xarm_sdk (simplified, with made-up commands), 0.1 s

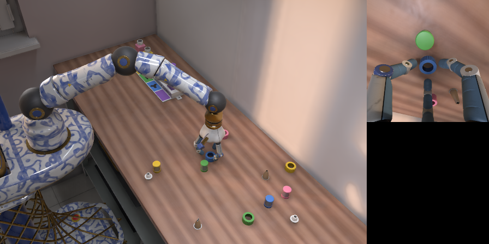R 568 -319 40, 0 2 -100, 5 100 2, 48, tips 0 -32 146, 28 16 147, -28 16 147. Base. Camera -40 -1085 1110, 39 62 -69, 85 -53 1
arm.set_servo_cartesian([568.3, -319.2, 39.8, 179.1, 0.2, 177.2])
arm.set_gripper_position(288)
arm.move_thumb(0.0, -32.1, 146.4)
arm.move_index(27.7, 16.4, 146.8)
arm.move_middle(-27.6, 15.8, 146.6)
base.move(0.0, 0.0, 0.0)

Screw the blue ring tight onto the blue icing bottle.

arm.set_servo_cartesian([569.7, -319.2, 22.5, 179.4, -0.1, 177.3])
arm.set_gripper_position(233)
arm.move_thumb(0.0, -28.0, 146.3)
arm.move_index(22.7, 13.4, 146.8)
arm.move_middle(-24.2, 14.3, 146.6)
base.move(0.0, 0.1, 0.0)
